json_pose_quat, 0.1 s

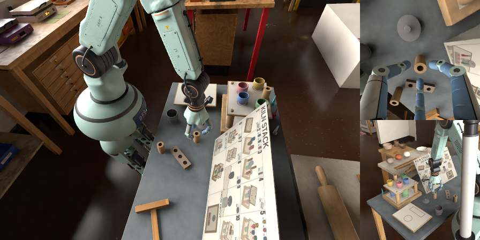R 371 -87 72, -1 0 -100, 49 -87 -1, 46, tips 0 -31 147, 26 15 147, -27 16 147. Base. Camera 438 -554 705, -18 62 -76, 98 18 -9
{"arm": {"position": [0.371, -0.087, 0.072], "rotation": [0.003, -0.968, -0.252, 0.003], "gripper": 0.046, "thumb": [0.000, -0.031, 0.147], "index": [0.026, 0.015, 0.147], "middle": [-0.027, 0.016, 0.147]}, "base": [0.000, 0.000, 0.000]}

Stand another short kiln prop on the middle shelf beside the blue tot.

{"arm": {"position": [0.371, -0.087, 0.056], "rotation": [-0.003, -0.968, -0.252, 0.002], "gripper": 0.036, "thumb": [0.000, -0.025, 0.147], "index": [0.022, 0.013, 0.147], "middle": [-0.022, 0.013, 0.147]}}
